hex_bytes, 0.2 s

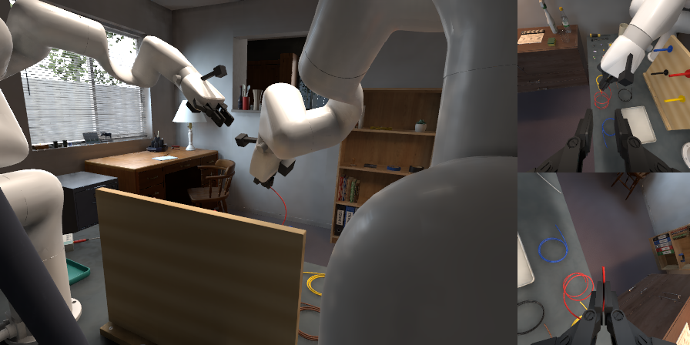R 28 183 710, -6 75 65, 63 -48 61, 2. L -103 29 797, 66 63 -41, -53 0 -85, 30. Camera 1299, 1 23 97, 100 -3 0

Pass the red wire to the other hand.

8BE8BE66376D845884FFF895803975800800800AA6
